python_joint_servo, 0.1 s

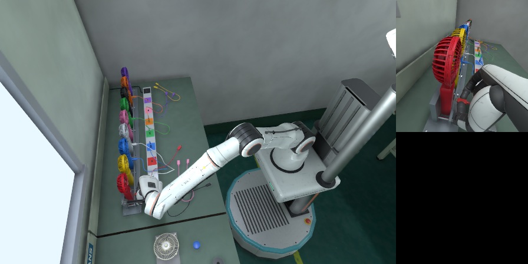R joints -13 55 66 150 -78 -8, 829 -17 62, 43 -14 -89, -22 -97 5, 0, tips 26 53 154, 26 80 156, 9 64 89, -14 61 79, -31 59 72. Torso joints 479. Base. Camera 663 539 1137, -15 -62 -77, -97 25 -1
arm.servo_j([-0.223, 0.963, 1.151, 2.614, -1.370, -0.143])
arm.gripper.move(0.000)
arm.move_thumb(0.026, 0.053, 0.154)
arm.move_index(0.026, 0.080, 0.156)
arm.move_middle(0.009, 0.064, 0.089)
arm.move_ring(-0.014, 0.061, 0.079)
arm.move_little(-0.031, 0.059, 0.072)
torso.move(0.479)
base.move(0.000, 0.000, 0.000)

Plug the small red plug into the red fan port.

arm.servo_j([-0.224, 0.938, 1.218, 2.538, -1.307, -0.089])
arm.move_thumb(0.027, 0.069, 0.146)
arm.move_index(0.029, 0.063, 0.147)
arm.move_ring(-0.015, 0.060, 0.079)
arm.move_little(-0.030, 0.059, 0.073)
